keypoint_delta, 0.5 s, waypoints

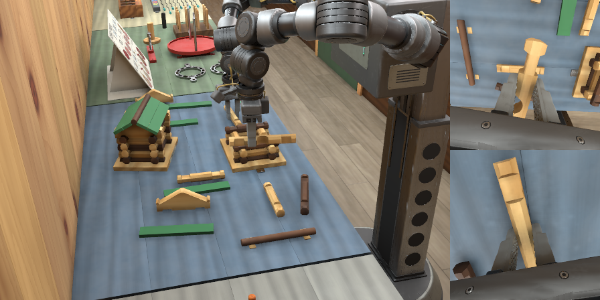R -6 822 1722, 0 100 0, -96 0 -27, 21. L 41 637 1188, 0 100 0, -2 0 100, 22. Base. Camera 838, -2 49 87, 100 4 0

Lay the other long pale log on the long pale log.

R502446466480499494520499506 L500500500500500478500500522 B500500500
